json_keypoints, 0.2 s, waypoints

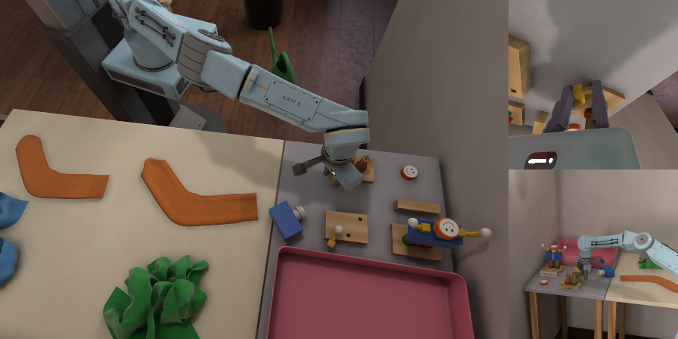R 736 -219 42, 2 -2 -100, -83 56 -3, 29. Camera 713 -565 701, -22 38 -90, 91 40 -5
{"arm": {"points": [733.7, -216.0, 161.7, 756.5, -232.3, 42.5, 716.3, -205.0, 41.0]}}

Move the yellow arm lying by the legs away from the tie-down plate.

{"arm": {"points": [729.9, -224.1, 190.8, 741.9, -228.1, 71.0, 722.6, -223.1, 70.6]}}
